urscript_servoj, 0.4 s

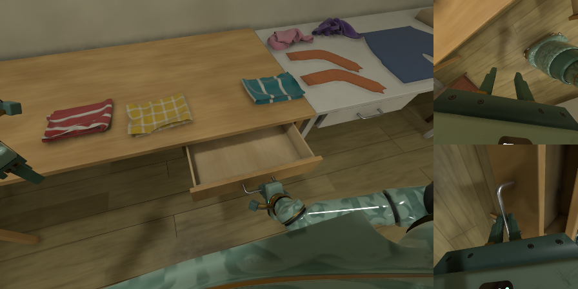R joints 19 53 -82 110 -5 -69 27, 323 -247 723, 65 -1 -76, 76 0 65, 12. L joints 80 69 -81 113 116 -106 31, 419 351 992, 0 1 -100, -71 -71 0, 39. Torso joints 370. Base. Head -15 56. Camera 124 -19 1394, 54 -14 -83, -26 -97 0
servoj([0.3346, 0.9177, -1.4347, 1.9262, -0.0943, -1.2004, 0.4723]) # right
rq_move(228) # right
servoj([1.4022, 1.2125, -1.4134, 1.9635, 2.0311, -1.8476, 0.5438]) # left
rq_move(164) # left
set_torso([0.370])
set_base([0.000, 0.000, 0.0000])
set_head([-0.2616, 0.9780])

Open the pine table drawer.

servoj([0.3206, 0.9225, -1.4355, 1.9414, -0.0994, -1.2067, 0.4814]) # right
rq_move(242) # right
servoj([1.4012, 1.2144, -1.4131, 1.9647, 2.0300, -1.8460, 0.5422]) # left
set_base([0.000, 0.000, 0.0001])
